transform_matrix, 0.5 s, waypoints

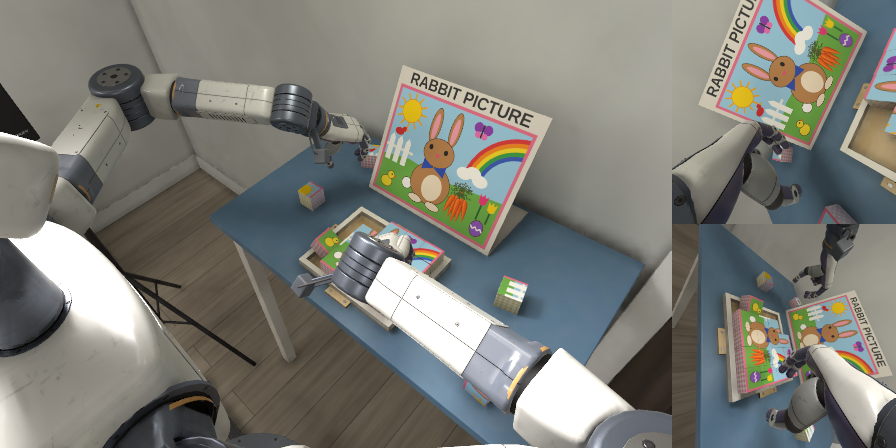R 453 -115 978, 21 -20 -96, 70 71 0, 54, tips 15 12 125, 24 81 125, 6 81 125, -10 40 66, -21 39 60. L 643 171 987, 14 27 -95, -91 42 -2, 53, tips 15 -13 124, 24 -81 125, 6 -81 126, -10 -40 66, -21 -39 59. Base. Camera 127 -376 1588, 44 52 -73, 69 -72 -10
right matrix: -0.682 0.701 0.210 0.453 0.672 0.713 -0.201 -0.115 -0.291 0.005 -0.957 0.978; gripper: 0.054; thumb: 0.015 0.012 0.125; index: 0.024 0.081 0.125; middle: 0.006 0.081 0.125; ring: -0.010 0.040 0.066; little: -0.021 0.039 0.060
left matrix: -0.395 -0.908 0.142 0.643 -0.867 0.419 0.270 0.171 -0.305 -0.016 -0.952 0.987; gripper: 0.053; thumb: 0.015 -0.013 0.124; index: 0.024 -0.081 0.125; middle: 0.006 -0.081 0.126; ring: -0.010 -0.040 0.066; little: -0.021 -0.039 0.059
base: 0.000 0.000 0.000

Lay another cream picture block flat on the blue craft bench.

right matrix: -0.846 0.341 0.410 0.440 0.306 0.940 -0.151 -0.232 -0.437 -0.002 -0.900 0.977; middle: 0.007 0.081 0.125
left matrix: -0.657 -0.435 0.616 0.548 -0.323 0.900 0.291 0.102 -0.681 -0.008 -0.732 0.986
